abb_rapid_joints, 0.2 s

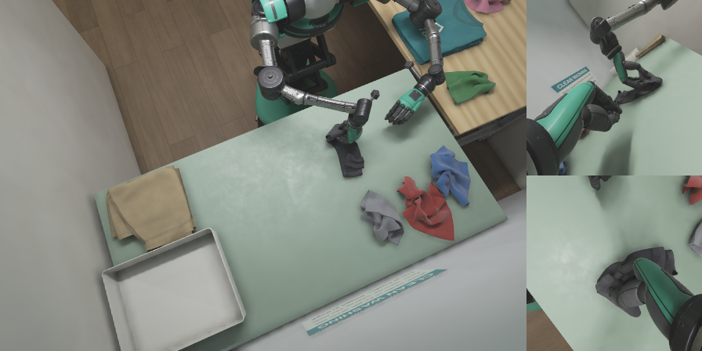R joints 104 24 -82 73 87 -98 20, 562 -95 43, -55 -30 -78, 68 37 -63, 2, tips 17 44 122, 21 61 125, 5 61 125, -12 55 122, -27 57 109. L joints 72 50 -54 92 122 -46 -56, 609 87 77, 19 -53 -82, -28 78 -57, 0, tips 13 -44 123, 22 -51 126, 3 -51 125, -12 -50 122, -27 -53 109. Torso joints 134. Base. Camera 944 -578 1206, -27 10 -96, 40 92 -2
T_ROB_R: MoveAbsJ [103.7,24.2,-82.4,73.3,86.5,-97.6,20.2], vmax, fine, tool0;
T_ROB_R: g_MoveTo 1.9;
T_ROB_R: Set_thumb [17.0,44.3,121.8];
T_ROB_R: Set_index [21.0,61.4,125.4];
T_ROB_R: Set_middle [4.6,61.0,125.3];
T_ROB_R: Set_ring [-12.3,54.9,121.5];
T_ROB_R: Set_little [-27.2,57.0,109.5];
T_ROB_L: MoveAbsJ [72.2,50.3,-53.6,91.6,122.2,-46.1,-56.2], vmax, fine, tool0;
T_ROB_L: g_MoveTo 0.0;
T_ROB_L: Set_thumb [13.2,-44.0,122.6];
T_ROB_L: Set_index [22.0,-51.4,126.0];
T_ROB_L: Set_middle [3.4,-50.9,125.2];
T_ROB_L: Set_ring [-12.4,-50.5,121.9];
T_ROB_L: Set_little [-27.2,-52.7,108.7];
Set_torso [134.1];
Set_base [0.0,0.0,0.0];

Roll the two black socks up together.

T_ROB_R: MoveAbsJ [103.6,24.5,-82.3,73.8,86.4,-97.3,20.3], vmax, fine, tool0;
T_ROB_R: g_MoveTo 0.0;
T_ROB_R: Set_thumb [19.3,69.4,108.4];
T_ROB_R: Set_index [20.0,41.8,117.4];
T_ROB_R: Set_middle [4.9,51.4,121.2];
T_ROB_R: Set_ring [-12.2,54.6,121.4];
T_ROB_R: Set_little [-27.1,57.8,109.5];
T_ROB_L: MoveAbsJ [72.1,50.4,-53.6,91.8,122.2,-46.1,-56.1], vmax, fine, tool0;
T_ROB_L: Set_thumb [13.7,-45.2,122.3];
T_ROB_L: Set_index [22.0,-49.2,125.5];
T_ROB_L: Set_middle [3.8,-50.7,125.5];
